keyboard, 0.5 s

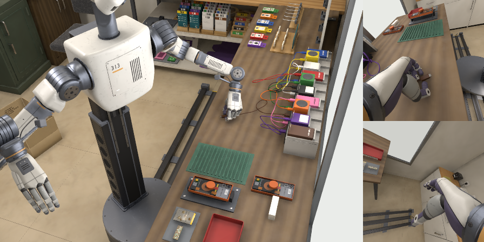R -457 865 685, 0 100 0, 67 0 -74, 96, tips 15 -12 123, 21 106 124, 4 106 125, -13 107 122, -28 104 102. L 136 1241 1409, -34 94 -3, -10 0 100, 11, tips 17 -28 106, 17 -66 108, 6 -43 74, -10 -40 66, -22 -39 60. Base. Camera 1237, -4 66 75, 100 6 0

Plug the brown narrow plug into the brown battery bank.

L> x9 thumb 1 -5 0 index 2 8 0
